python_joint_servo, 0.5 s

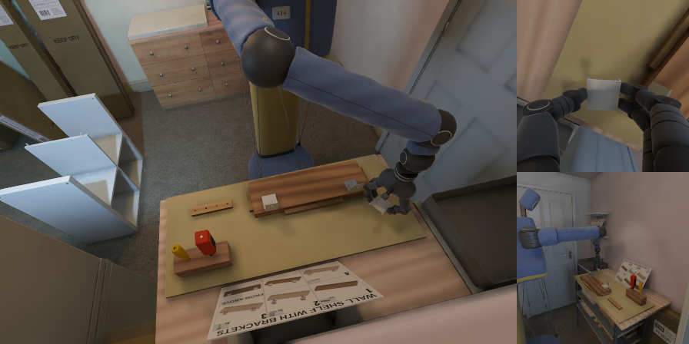R joints 96 2 -115 76 -68 11 -41, 826 131 112, 0 -1 -100, -90 -44 0, 49, tips 0 -36 176, 15 35 178, -15 35 178. Torso joints 829. Camera 1126 -333 914, -57 7 -82, 22 97 -7
arm.servo_j([1.672, 0.035, -2.003, 1.322, -1.185, 0.194, -0.720])
arm.gripper.move(0.049)
arm.move_thumb(0.000, -0.036, 0.176)
arm.move_index(0.015, 0.035, 0.178)
arm.move_middle(-0.015, 0.035, 0.178)
torso.move(0.829)

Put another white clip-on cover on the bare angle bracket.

arm.servo_j([1.806, 0.098, -1.991, 1.525, -1.187, 0.251, -0.991])
arm.gripper.move(0.034)
arm.move_thumb(0.000, -0.012, 0.169)
arm.move_index(0.015, 0.016, 0.173)
arm.move_middle(-0.015, 0.016, 0.173)
